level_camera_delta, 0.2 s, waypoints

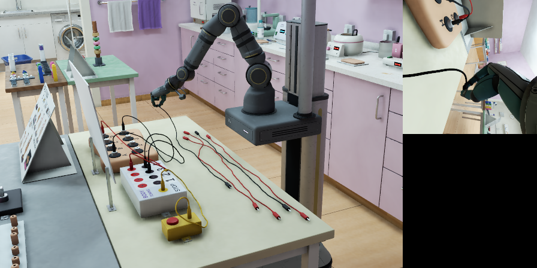R -223 570 1995, -19 84 50, -98 -13 -16, 1, tips 13 29 104, 13 48 106, 6 37 54. Base. Camera 1456, -1 34 94, 100 4 0

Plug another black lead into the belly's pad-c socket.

R480463426463508500499t501513496i502487495m500501499 B500500500
